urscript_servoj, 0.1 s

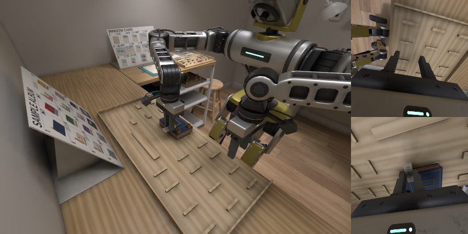R joints 92 26 -98 95 -89 83 -112, 448 -76 69, 0 0 -100, 2 -100 0, 19. L joints 107 49 -107 119 -82 81 -20, 376 175 115, 0 0 -100, 100 3 0, 50. Torso joints 354. Base. Camera 726 324 472, -49 -64 -59, -80 60 2
servoj([1.6041, 0.4565, -1.7123, 1.6637, -1.5558, 1.4413, -1.9563]) # right
rq_move(211) # right
servoj([1.8709, 0.8501, -1.8627, 2.0853, -1.4309, 1.4208, -0.3493]) # left
rq_move(138) # left
set_torso([0.354])
set_base([0.000, 0.000, 0.0000])

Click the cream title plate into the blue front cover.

servoj([1.6009, 0.4964, -1.7146, 1.7269, -1.5678, 1.4397, -1.5744]) # right
rq_move(235) # right
